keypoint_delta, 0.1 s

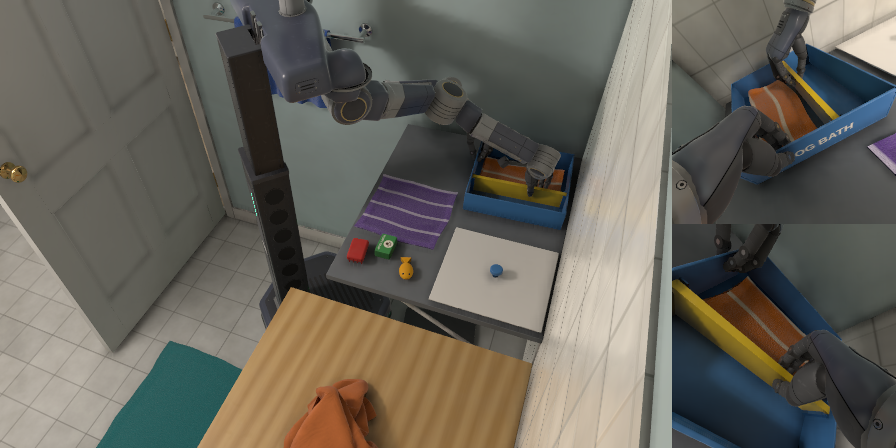R 498 1227 1237, 5 100 -3, 27 2 96, 7, tips 15 35 124, 21 57 126, 4 56 125, -13 54 122, -28 53 109. L 363 1215 1386, -6 96 -28, -91 6 41, 0, tips 16 -40 125, 21 -54 125, 4 -53 125, -13 -52 122, -28 -51 109. Base. Camera 1275, -5 73 68, 100 7 0

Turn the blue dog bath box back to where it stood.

R500502500506499503504499489t502516495i499489496m500497499r501497499l501499500 L507504505499501502506499497t501482492i499507497m500504498r501505498l500501500 B500500500
